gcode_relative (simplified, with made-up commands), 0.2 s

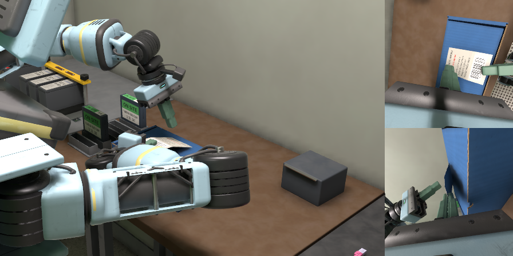R 509 15 129, 91 40 -13, -13 -3 -99, 0. L 593 39 156, 25 -23 -94, -97 -5 -25, 0. Base. Camera -198 -926 733, 60 67 -43, 75 -66 2

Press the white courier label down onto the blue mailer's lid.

T1 G91 G1 X-0.6 Y0.8 Z-9.6 A-0.1 B2.6 C0.0 S0.4
T2 G91 G1 X5.7 Y-11.3 Z-16.1 A0.0 B0.1 C0.8 S0.2
